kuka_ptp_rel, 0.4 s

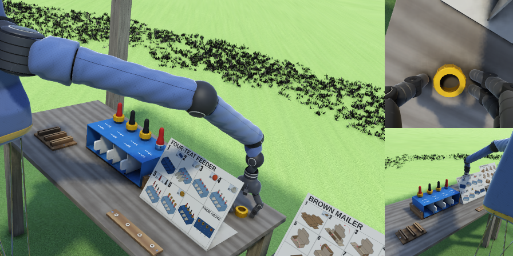R joints 78 52 -121 50 -53 18 -6, 784 -775 22, 0 1 -100, -21 98 1, 74, tips 0 -49 177, 15 48 178, -15 48 178. Torso joints 884. Base. Camera -664 -1280 1093, 79 45 -43, 55 -83 14

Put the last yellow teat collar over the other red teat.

PTP_REL {A1 -0.06, A2 -0.08, A3 -0.02, A4 -0.19, A5 0.01, A6 0.11, A7 -0.05}
GRIP(65.2)
SET_thumb({thumb_x 0.0, thumb_y 5.3, thumb_z 0.0})
SET_index({index_x 0.0, index_y -5.2, index_z 0.0})
SET_middle({middle_x 0.0, middle_y -5.2, middle_z -0.1})
